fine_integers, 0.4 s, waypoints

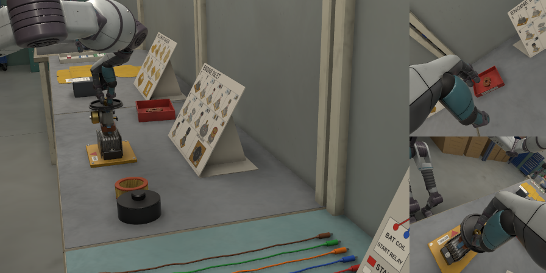R 592 -107 201, -2 -2 -100, -47 88 -1, 3, tips 21 42 153, 24 75 155, 9 56 79. L 614 336 305, 0 0 -100, -100 5 0, 80, tips 21 -8 153, 34 -108 155, 9 -108 154. Base. Camera 382 -1827 628, 28 91 -31, 95 -31 -3
59193,-10700,20114,7519,-30253,241,316,2124,4173,15296,2438,7505,15471,886,5552,7869,61429,33615,30530,21657,-22744,-71,7964,2113,-819,15333,3358,-10819,15454,912,-10827,15443,0,0,0

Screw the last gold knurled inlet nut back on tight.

59161,-10754,20114,-3617,-31115,-1,444,2140,4037,15308,2431,7609,15472,885,5557,7863,61454,33676,30528,21663,-22744,-97,7954,2117,-793,15330,3409,-10831,15450,911,-10842,15446,0,0,1
